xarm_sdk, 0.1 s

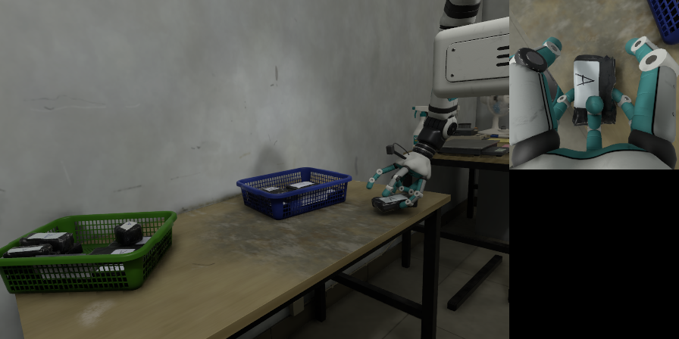R 459 -278 43, 30 47 -83, 14 -88 -45, 76, tips 0 -81 146, 76 -25 146, 22 28 148, 13 -17 93, -33 -12 148. Camera -12 642 356, 76 -62 -20, -64 -76 -7
arm.set_servo_cartesian([459.3, -277.6, 43.2, -151.7, -19.2, -0.8])
arm.set_gripper_position(408)
arm.move_thumb(0.0, -81.2, 146.3)
arm.move_index(75.6, -24.7, 146.5)
arm.move_middle(21.6, 28.2, 148.1)
arm.move_ring(12.7, -16.9, 92.8)
arm.move_little(-33.0, -11.7, 148.0)

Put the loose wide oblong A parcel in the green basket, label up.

arm.set_servo_cartesian([470.3, -244.4, 68.2, -151.6, -19.2, -0.8])
arm.set_gripper_position(330)
arm.move_thumb(0.0, -80.6, 146.6)
arm.move_index(76.1, -25.0, 146.4)
arm.move_middle(17.5, 23.9, 146.3)
arm.move_ring(12.7, -16.8, 93.5)
arm.move_little(-27.5, -9.0, 146.2)
